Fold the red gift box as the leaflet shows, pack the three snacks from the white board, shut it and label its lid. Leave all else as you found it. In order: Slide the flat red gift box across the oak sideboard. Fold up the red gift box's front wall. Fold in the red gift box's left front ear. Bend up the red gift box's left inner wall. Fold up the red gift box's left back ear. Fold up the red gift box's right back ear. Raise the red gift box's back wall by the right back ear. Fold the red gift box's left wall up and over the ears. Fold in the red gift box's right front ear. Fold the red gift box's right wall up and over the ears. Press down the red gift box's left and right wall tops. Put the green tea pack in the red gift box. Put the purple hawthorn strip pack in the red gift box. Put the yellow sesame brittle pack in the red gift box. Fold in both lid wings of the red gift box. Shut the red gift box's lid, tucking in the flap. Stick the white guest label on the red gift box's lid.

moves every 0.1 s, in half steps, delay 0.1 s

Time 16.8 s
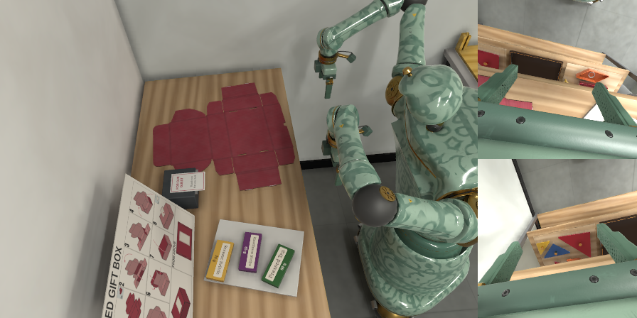C551 R563754540500600499505499400110e631674553 L556745434501600500506499400110e559682362

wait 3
Re497496505 Le500498500
Re494494508 Le500496500
Re493492510 Le502494501
Re492492512 L503502499e502494501
Re491490513 Le502492501
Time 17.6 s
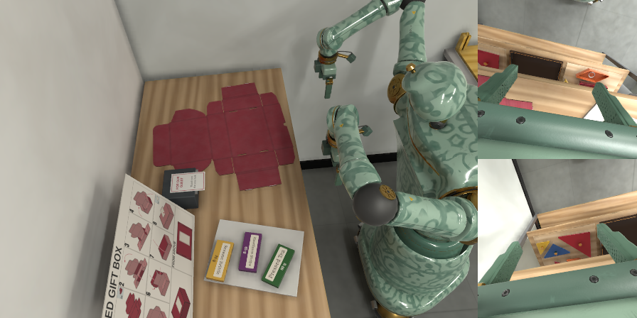C551 R563755540500600499505499400110e630673554 L556745434501600499506499400110e560681362

Re491490513 Le502490501
R502502501e490490515 L500500500e503490502
Re489488517 Le503488502
Re489488517 Le503488502
Re488490518 Le505486503
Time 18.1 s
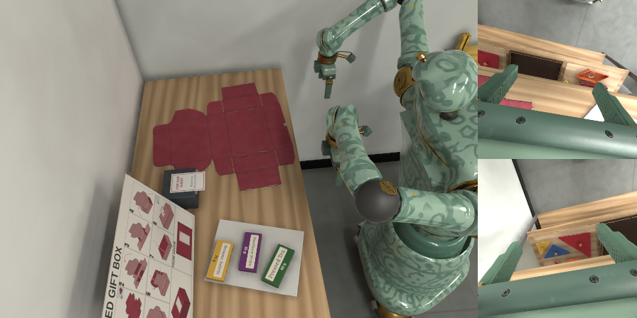C551 R563755540500600499505499400110e628670558 L556745434501600499506499400110e560679362

Re488492518 Le506486502
Re488492518 Le506486502
Re490494518 Le506486502
Re490498518 Le508486503
Re490500518 Le508484503
